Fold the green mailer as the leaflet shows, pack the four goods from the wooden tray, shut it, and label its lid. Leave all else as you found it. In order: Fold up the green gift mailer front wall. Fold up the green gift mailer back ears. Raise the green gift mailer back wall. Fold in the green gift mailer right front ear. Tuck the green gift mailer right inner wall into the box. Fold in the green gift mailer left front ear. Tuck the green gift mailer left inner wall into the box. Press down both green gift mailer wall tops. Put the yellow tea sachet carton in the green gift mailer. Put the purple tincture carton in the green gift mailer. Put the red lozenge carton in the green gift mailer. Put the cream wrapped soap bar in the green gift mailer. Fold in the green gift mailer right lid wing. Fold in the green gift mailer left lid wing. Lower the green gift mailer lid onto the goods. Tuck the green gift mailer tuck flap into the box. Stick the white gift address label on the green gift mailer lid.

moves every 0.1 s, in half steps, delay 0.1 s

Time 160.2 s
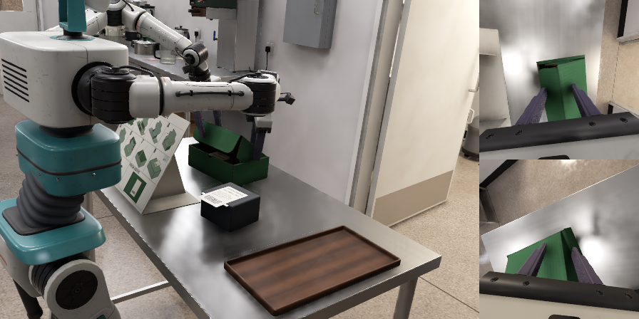C520 R519617599495593535513535407062e512549501 L482606612519596519571473566062e401514616

L511508511489500511500
hold
hold
L500510500505500493500
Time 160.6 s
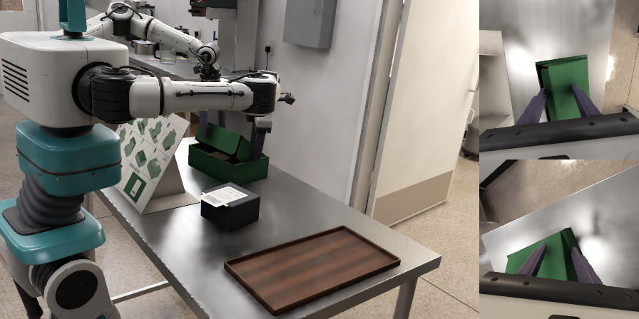C520 R519617599495593535513535407062e512549501 L484607614510599510573485567062e406520616

L500518498511500487500
L496522498514500484500
L496522496515500486500
L496524496513498487500
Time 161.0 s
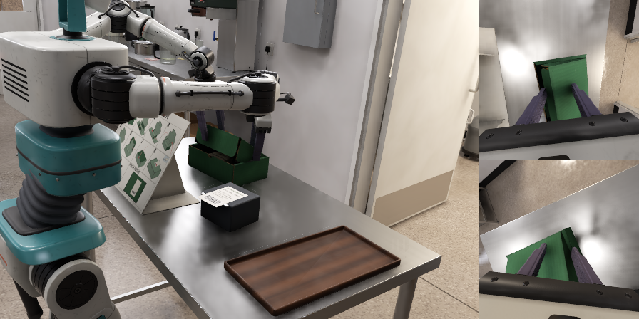C520 R519617599495594535513535407061e512549502 L484610613519597517571474566062e403517616

R500514500 L496524498513500487500e493502507
R500504500502500500500 L496524498513500487500e494516515
R500488498 L496524498509500489500e496520515
R509448489 L496518496500500500500e499520510
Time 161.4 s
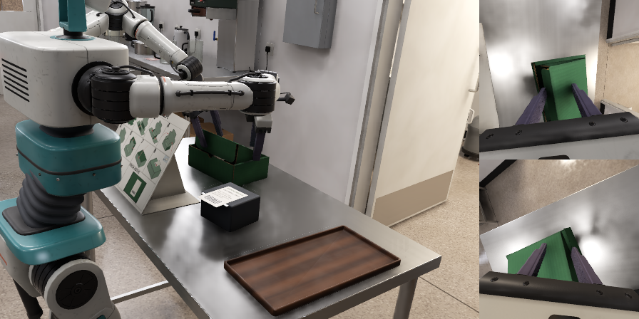C520 R519617599495594534513535407061e512549501 L483614612530591527567459562062e401516617

R520410478504506500500 L496512496489500513500
R522422465514518496500 L496510496484500518500
R521454457522532496500 L496510496482500520500
R519474452526540495500 L493512495482500520500
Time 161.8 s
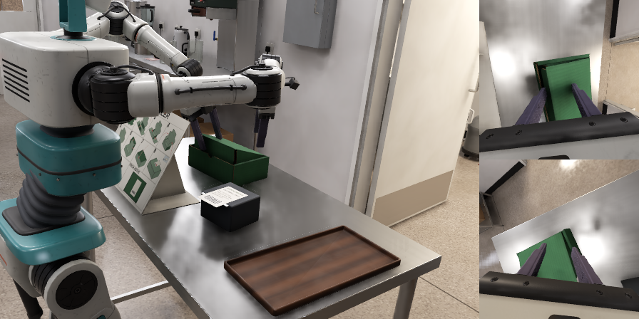C520 R522603594499592539508539408062e515542493 L482616612526594524569465563063e402520619

R515480452526540495500 L493512495482500518500
R510486445525540493500 L493512495484500518500
R507492437525540493500 L493510495484500518500
R500498428528540495500 L495510494482500518500
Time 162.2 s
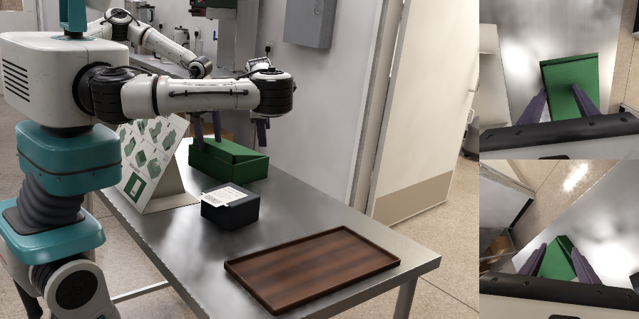C520 R525598583518582554484557419062e518541471 L481617611513598512572482567062e404525619

R495504420526540495500 L496512496482500520500
R494508414526540495500 L498514496484500520500
R495508420524536495500e484520429 L498514496484500518500
R494504450514522496500 L498516496
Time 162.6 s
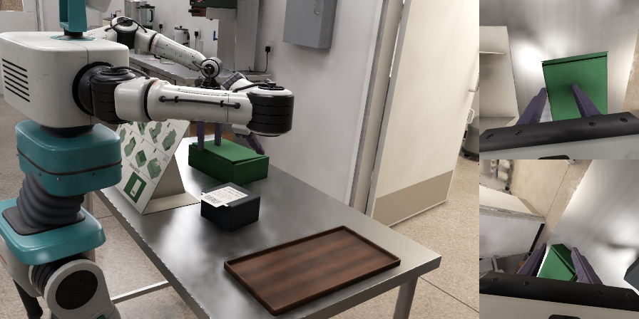C520 R524598565539569561465572440062e516546451 L481619610499600500573500568062e409531618

L498518498
R500502502500502500500 L498514498
L498508498496500502500
L498476498496502504500
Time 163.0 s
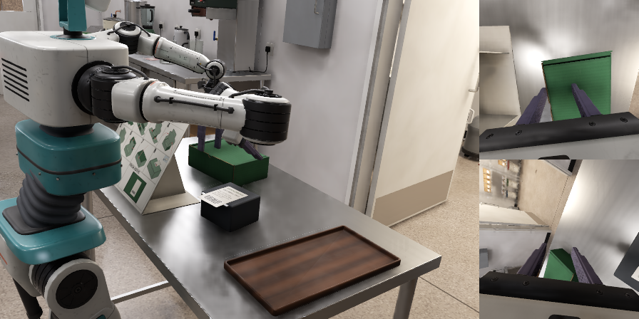C520 R523598559547564561461577449062e514548446 L481620610496600497573505568062e411534617

L494440499496506502500
L482420500498520500500
R500500498 L464424502500538498500
L455434507500552498500
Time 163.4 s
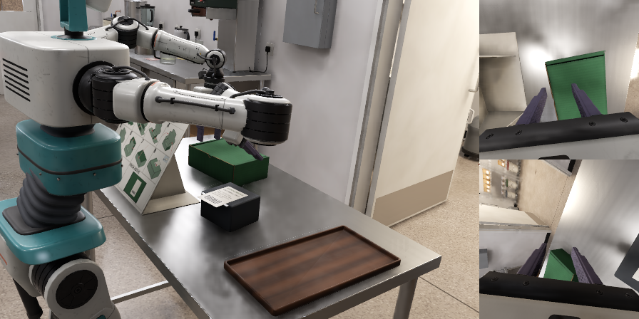C520 R524599559547564561461577449062e514548446 L480612610495600496576506565062e408529618

L449440508498558498500e448462522
L447444508498560498500
L445444508500562498500
L447444508500562498500
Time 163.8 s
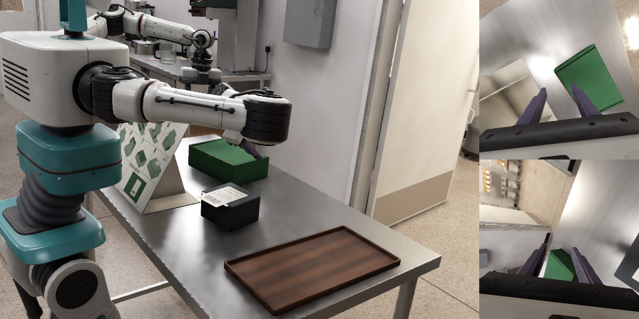C520 R524599559547564561461577449062e514548446 L470598612496600497595504530062e396520623

L447442508500562500500
L447444508500560500500
L447444508500560498500e444474506
L447444508500562498500e444474504
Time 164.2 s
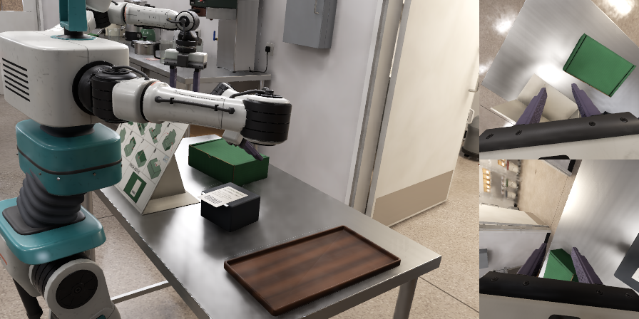C520 R524599559547564561461577449062e514548446 L458585614497600499599502483062e384516627

L448444506500562500500e448486506
L451446508500558500500e453496507
L455450507500552498500e456496505
L470470503500532500500
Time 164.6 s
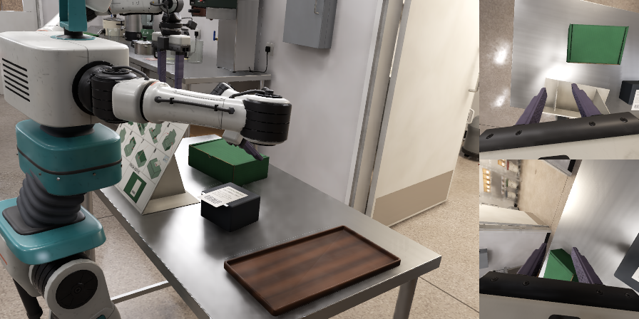C520 R524599559547564561461577449062e514548446 L445571616500600500577500436062e371513628

hold
L502502500498502502500
hold
L500500500500500500500
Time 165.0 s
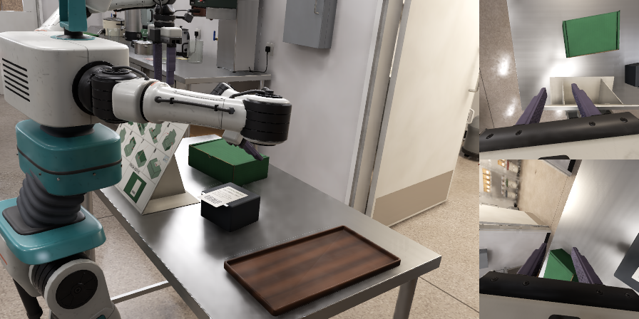C520 R524599559547564561461577449062e514548446 L441567616500600500567500426062e368512629

hold
B493500498
B482500495
B470500491
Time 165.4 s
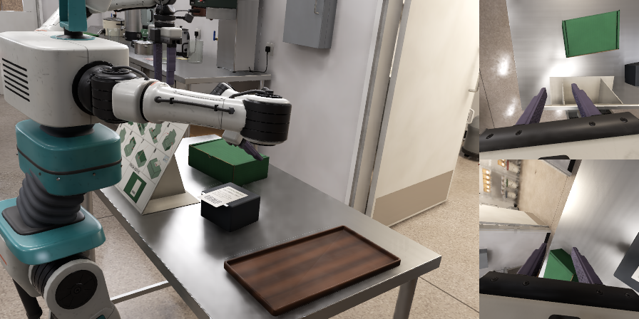C520 R524599558547564561461577449062e513548445 L441567616500600500567500426062e367512628

B459500488
B449501486
B442501485
B439501484
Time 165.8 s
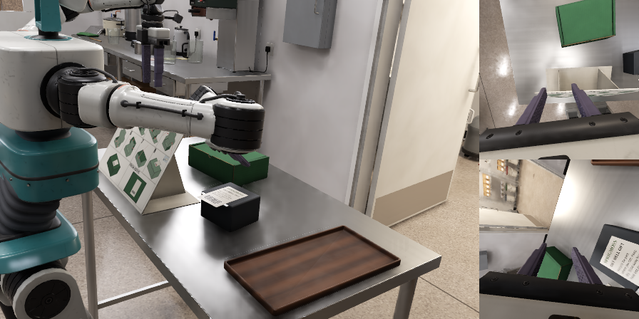C520 R512599542549564559459577450062e499548430 L432567603500600500564500423062e359512618

B438501483
B439501483
B442501484
B449501486
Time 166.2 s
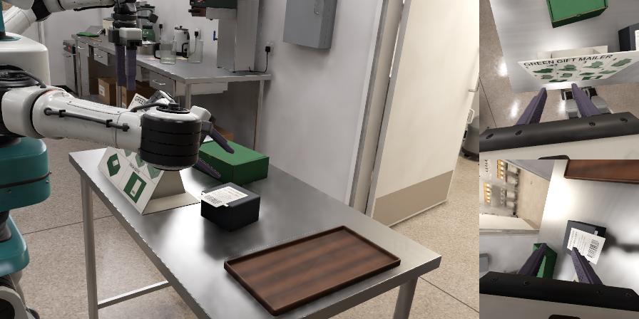C520 R493599518552564557457577453062e474548407 L416567582500600500560500420062e344512601

B458500488
B469500491
B480500494
hold
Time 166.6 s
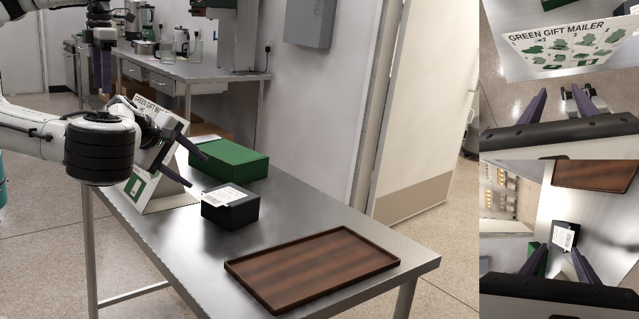C520 R479598501554564555455577454062e455548391 L403567568500600500557500418062e333512590

hold
hold
hold
hold
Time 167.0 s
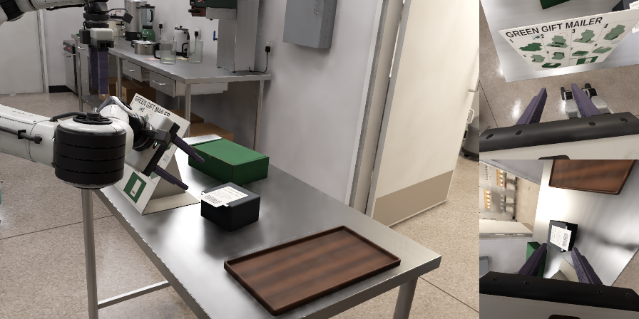C520 R478599500554564554455577454062e454548389 L403567568500600500557500418062e332512589

hold
hold
R498542500500502500464 L500500500500500500460
R496578500 L500500500500500500460
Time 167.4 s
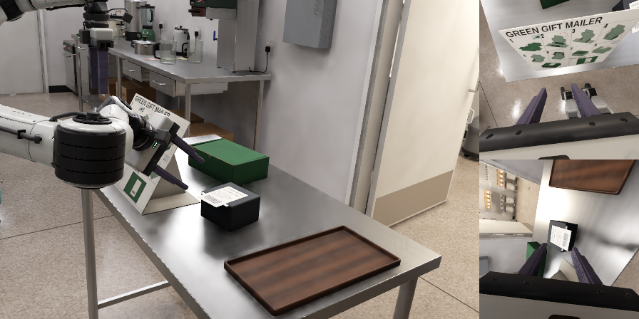C520 R477599500554564554455577454062e454548389 L403567567500600500557500418062e332512589

R505570506 L500500500500500500460
R514544515
R518530520 L500500500500500500460
R521526522 L500500500500500500465
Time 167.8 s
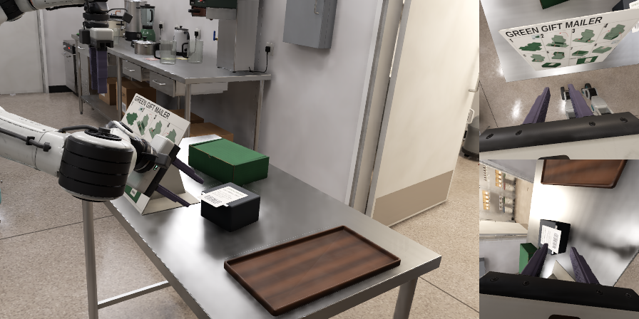C520 R479612501555564554454577455043e455554392 L403567567500600500557500418035e332512589

R523528522
R523526524 L500500500
R523522524e509502525
R523516524
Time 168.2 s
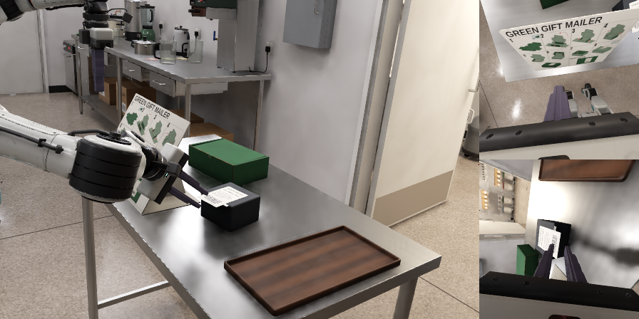C520 R484618506555564554454577455026e456557398 L403567567500600500557500418000e332512589

R523504522
R521494522
R513492513
hold
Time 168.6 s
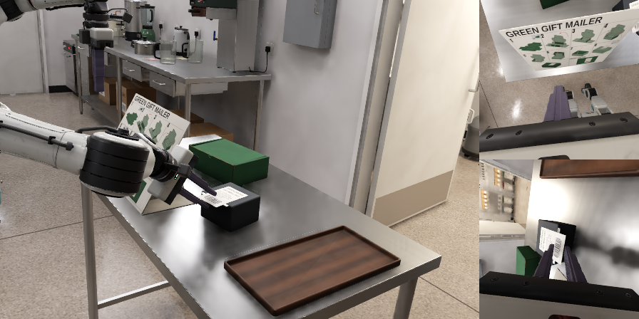C520 R488620511555564554454577455026e458556403 L403567567500600500557500418000e332512589

hold
hold
R502502502500500500474
R504500504
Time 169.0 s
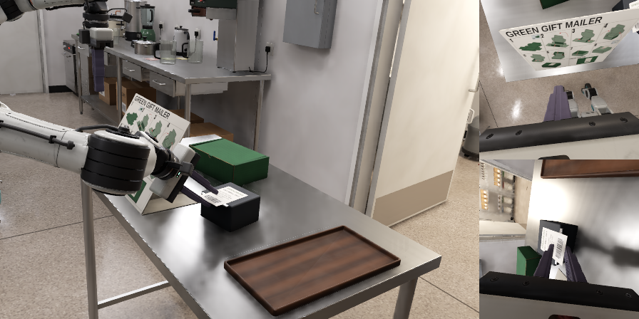C520 R489619511554564554454577455026e458556403 L403567567500600500557500418000e332512589

R502494502
R502486502
R507478505
R518464518
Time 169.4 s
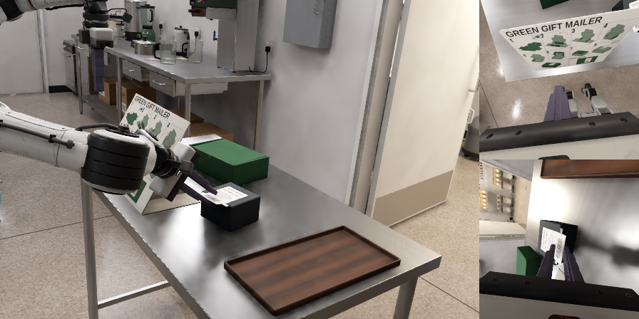C520 R488618511554565553454576454008e458556403 L403567567500600500557500418000e332512589

R523448526
R532424531
R534414534
R532420533e505458528 Le502500500
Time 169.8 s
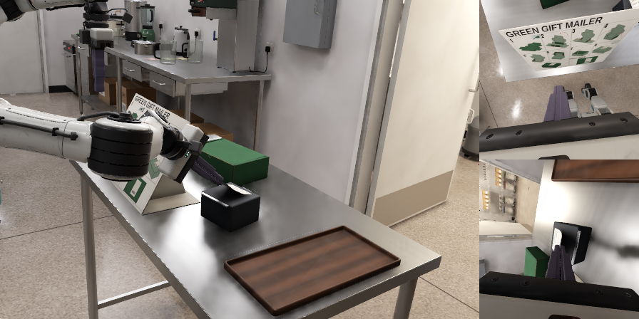C520 R493609515554564554454577455000e459551406 L403567567500600500557500418000e332512589

R520450520
R507484507
hold
hold
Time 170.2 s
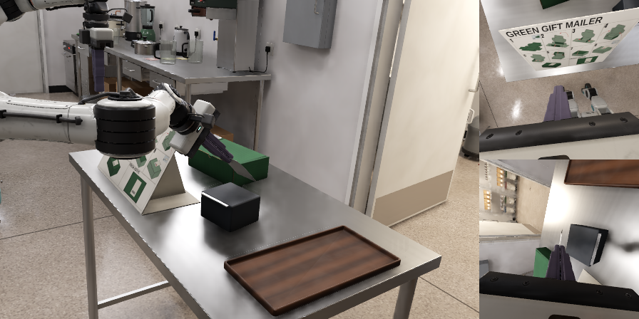C520 R498595521554565554454576454000e460545410 L403567567500600500557500418000e332512589

hold
hold
hold
R500502500
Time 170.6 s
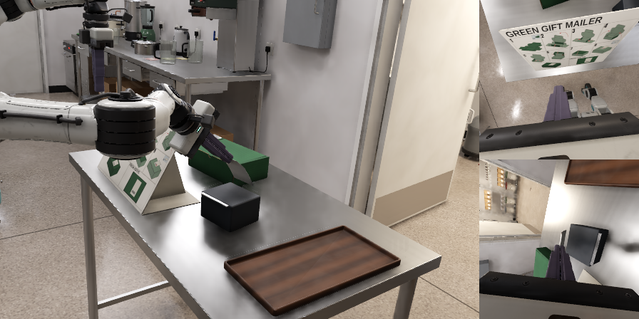C520 R498595521554564554454577455000e460545410 L403567567500600500557500418000e332512589

hold
hold
hold
B503500501
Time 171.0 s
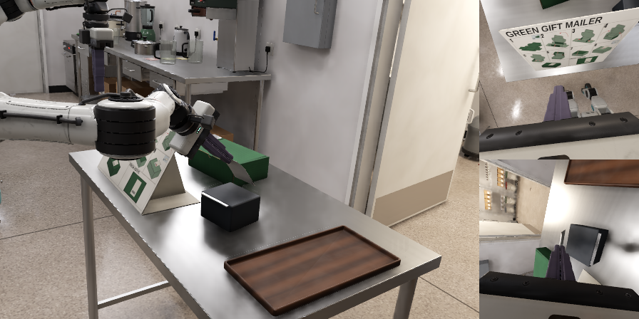C520 R498596521554564554454577455000e460545410 L403567567500600500557500418000e332512589

B512500503
B525500507
B537500510
B547501513
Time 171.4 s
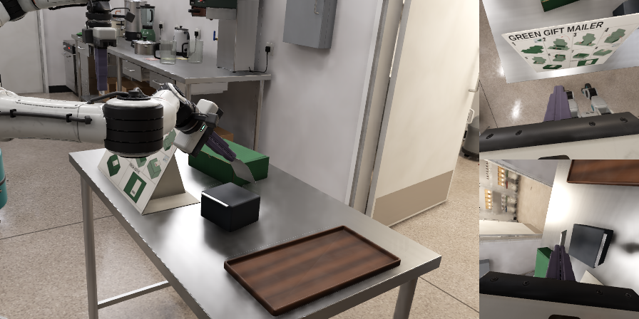C520 R502595525554564555455577454000e465545414 L405567570500600500558500418000e335512592

B555501515
B560501516
B563501517
B562501517
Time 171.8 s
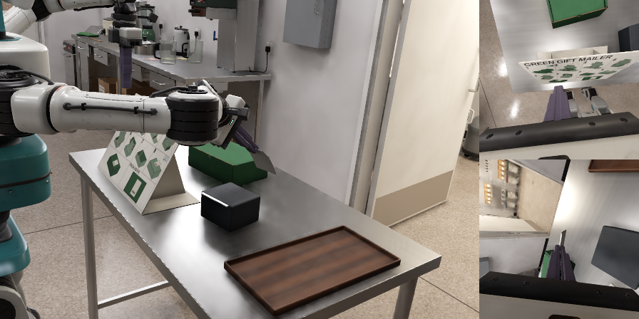C520 R518596546551564557457577452000e486545433 L420567587500600500561500421000e348512606

B559501516
B553501514
B544500512
B534500509
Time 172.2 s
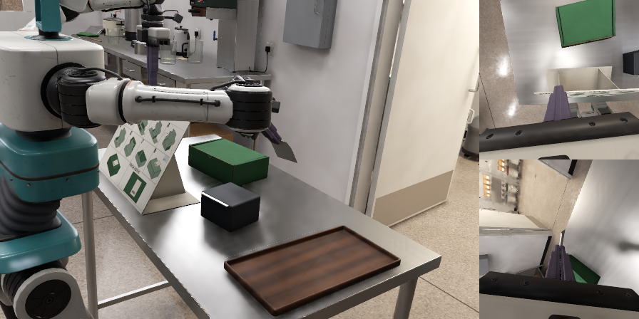C520 R535596571548565559459576450000e508545456 L435567607500600500565500424000e362512622

B523500506
B510500503
hold
hold
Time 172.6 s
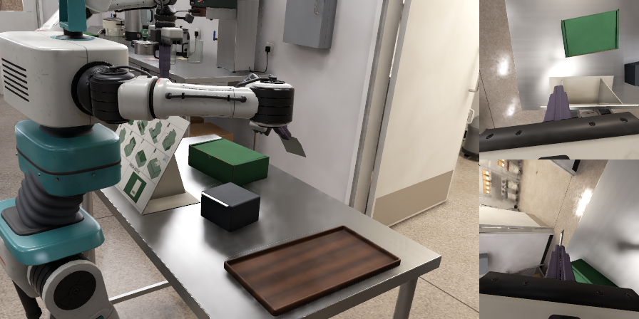C520 R542596582547565560460576449000e518545466 L441567616500600500567500425000e368512628

hold
R502502502
hold
hold
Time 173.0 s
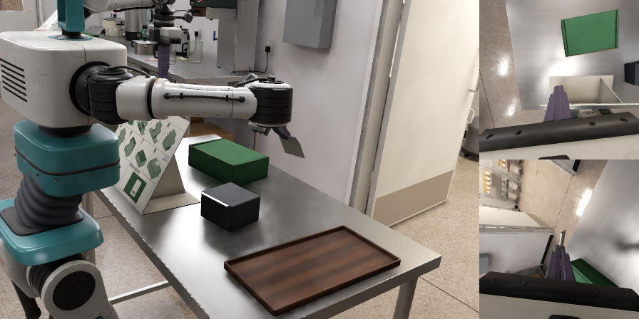C520 R541596581547564560460576449000e517545466 L441567615500600500567500425000e368512628

R474488517496504502500 L529522523495500494500
R448478536493506507500 L560544546488500487500
R437474547491506507500 L569554557486500485500
R437472545493508507500 L569552555488498485500
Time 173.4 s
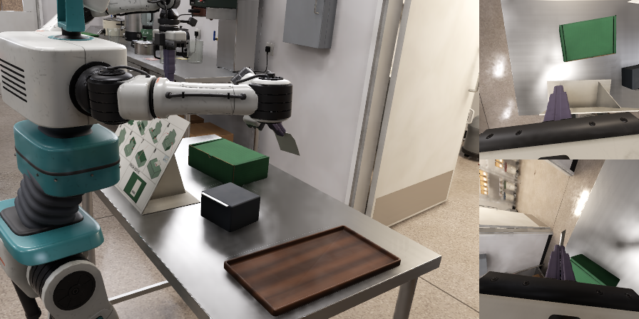C520 R538594583547566558458575449000e517543472 L445570618503600497566496425000e370516629

R436472541493508507500 L568552553488498485500e533536506
R436478543491508509500 L568552553488500485500e537536504
R437484545491508509500 L569552555488500485500e542542501
R434492544493506507500 L569552555488498483500e546544499
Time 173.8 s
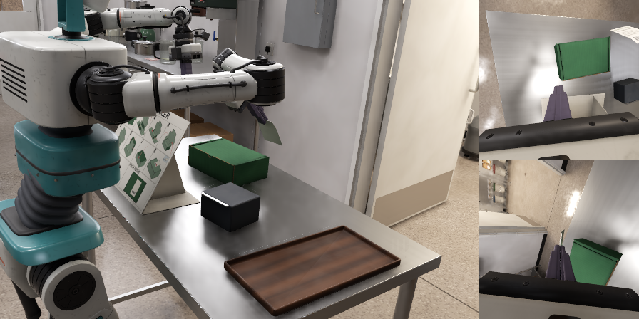C520 R522588594546573550450568447000e514538489 L462583631514598486566480427000e378525631

R436502543493506507500 L564560549490498485500
R438512541493506507500 L555568540492500487500
R444522539493506507500 L535576526
R455526531495506507500 L515576510500500496500
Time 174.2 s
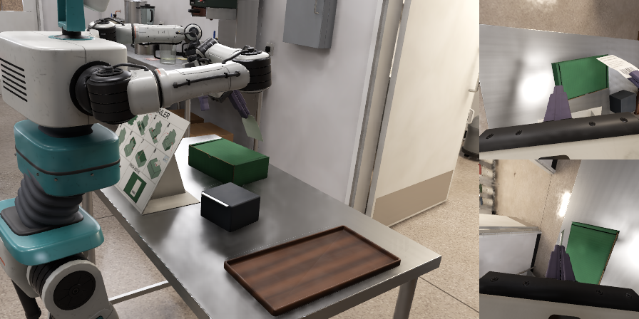C520 R510587603545578544444563446000e507536506 L474594640523595478564468430000e389535630

R474516517 L504548504
hold
hold
hold
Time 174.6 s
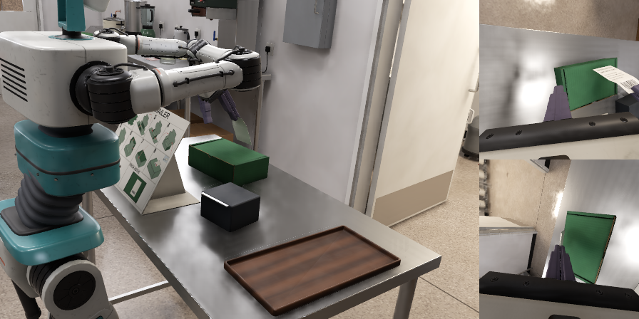C520 R502591608543581540440559446000e503537513 L477607643525594477563466430000e391541630

hold
hold
L498500498
R500502500 L498498498
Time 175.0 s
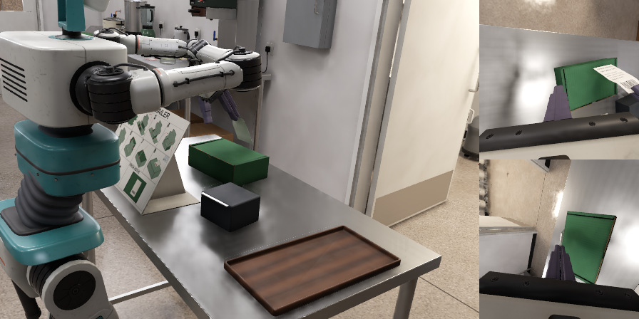C520 R502591608543581540440559446000e503537513 L477607643525594477563466430000e391541630

L498498500
R500500500
hold
hold
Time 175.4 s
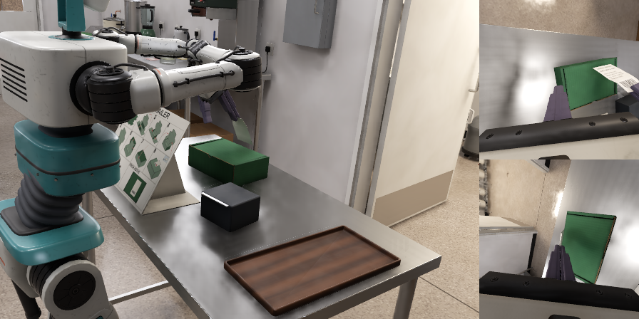C520 R502592608543581540440559446000e504537513 L477606643525594477563466430000e390541630

R500512496
R499524492498502498500
R499526494
R496522498500500500500 L504502496
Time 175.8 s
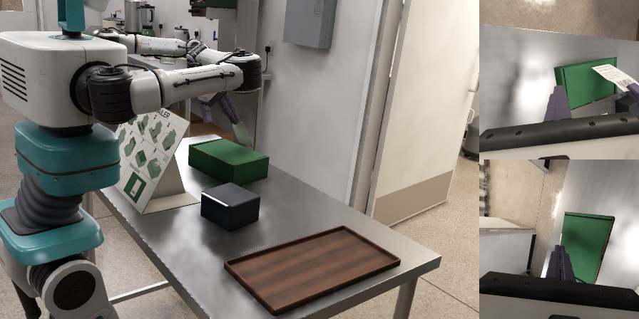C520 R502595607544581539440559446000e504538513 L477606643525594477563466430000e390541630

R489520491498500504500 L525506473498500498500
R482520482495500507500 L548510448498500496500
R477526478495500507500 L559514437498500496500
R477532478493500507500 L559512437497500494500
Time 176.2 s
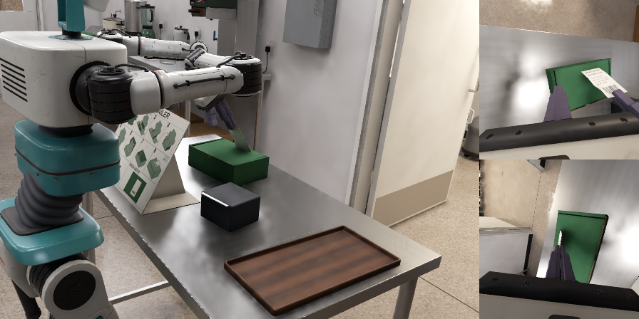C520 R499599606542583538439556445000e504540512 L482608637527593476562464430000e393542629

R480538482493500507500 L560512439497500494500
R482540486493500507500 L560514439498500496500
R489538489493500507500 L558520439498500496500
R493534495495500507500 L556526441498500496500
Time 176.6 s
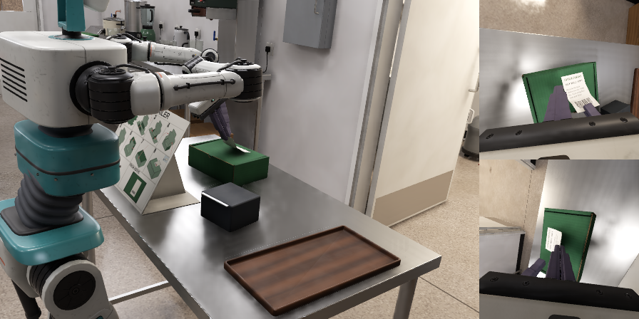C520 R495607601538586533436550442000e504544512 L495611623529592474561461431000e402544624

R496528498496500504500 L550532446e545514467
R500520498498500504500 L545532453
R502510500498500502500 L527528473
L507524491
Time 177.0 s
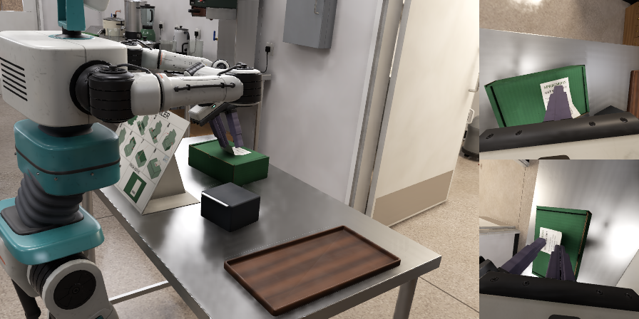C520 R494613600534589531434546441000e504546513 L507618610531591473561459432000e412548616

R498500500 L500512502
hold
hold
R498500500500498500516
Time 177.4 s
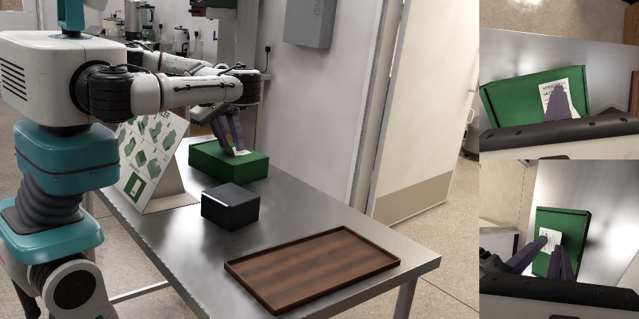C520 R494613601534589530434546440000e504547513 L508619610531591473560459432000e413549615

hold
hold
hold
hold
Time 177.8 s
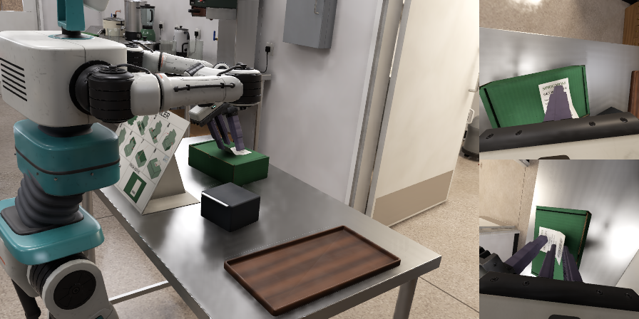C520 R494613600534589531435546440016e504547513 L508619610531591473560459432000e413549615

hold
hold
R500496498
R496468482
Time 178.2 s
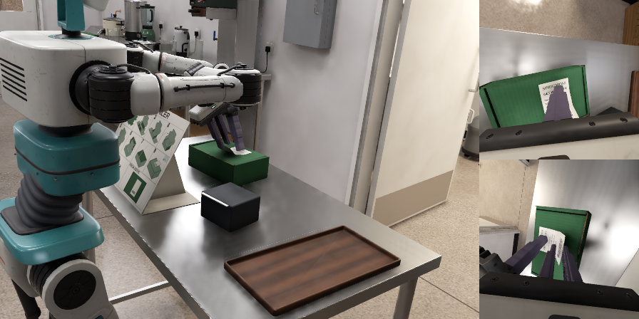C520 R494613600534589531435546440016e504547513 L508619610531591473560459432000e413549615

R498438464
R520438445
R545454435
R559464431496498502500
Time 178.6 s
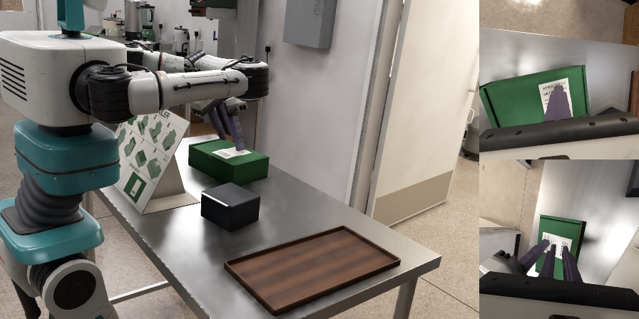C520 R495603593534589531435546440016e508541506 L508619610531591473560459432000e413549615

R561466431494494503500
R563468434488486503500
R569472438483480506500 L498504500
R572476442479476508500 L498492500
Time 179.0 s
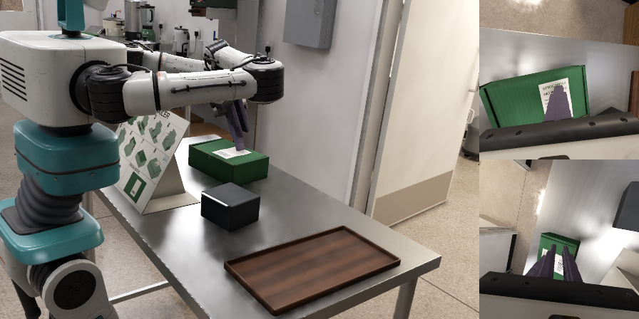C520 R510594576530591528439541432016e515538488 L508619610531591473560459432000e413549615

R570478444479472506500 L496480498
R566476446479472506500 L478484480
R557480453481476506500e500484478 L460498464
R533488472488486503500 L467516472
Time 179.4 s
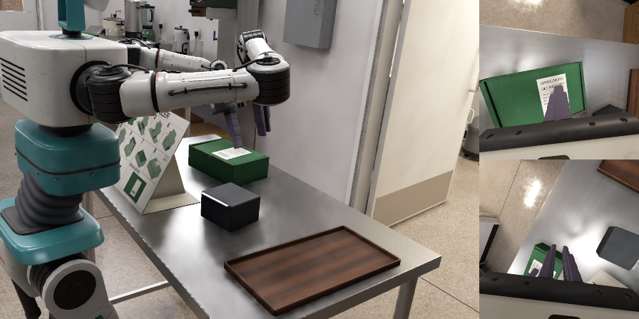C520 R525589564519596519452526416016e516536478 L504617607531591473561460431000e410547618

R511496491496494500500 L487524489
L498518498
L500506498
L500492498
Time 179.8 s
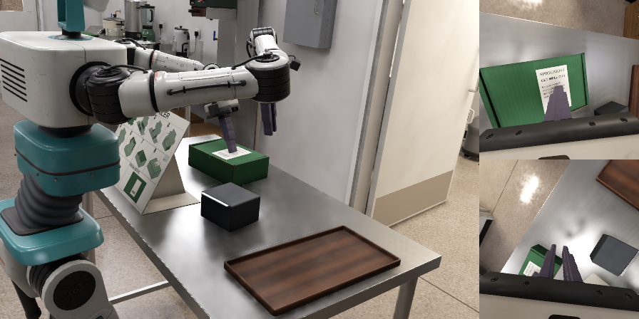C520 R527588561517597517456523413016e516535476 L501620604531591473561459432000e406547621

L495480494
L473484477e476478517
L453498459e459476527
L464516468
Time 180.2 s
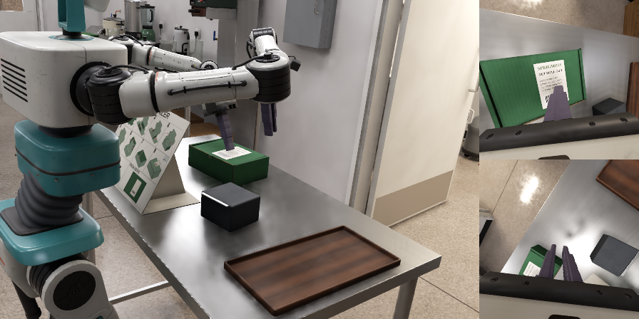C520 R527588561517597516456523413016e516535476 L497617601531591473561460431000e404545623

L489524489
L498520498
L500502500
L500474500
